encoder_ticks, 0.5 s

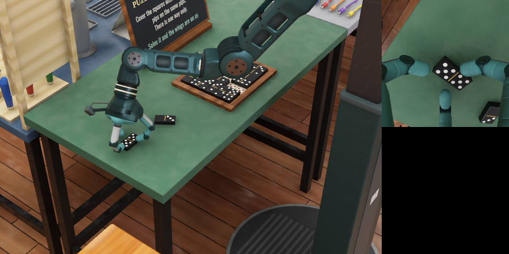R joints -41 30 69 36 -80 117, 412 375 17, 0 0 -100, 25 -97 0, 47, tips 0 -32 136, 27 16 136, -27 16 136. Torso joints 687. Base. Camera -542 1294 1168, 48 -60 -64, -78 -62 0
1579,2390,2828,2452,1135,3374,47,0,-32,136,27,16,136,-27,16,136,687,0,0,2048

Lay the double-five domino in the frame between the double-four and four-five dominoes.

1577,2389,2812,2454,1152,3363,47,0,-32,136,27,15,136,-27,16,136,687,0,0,2048
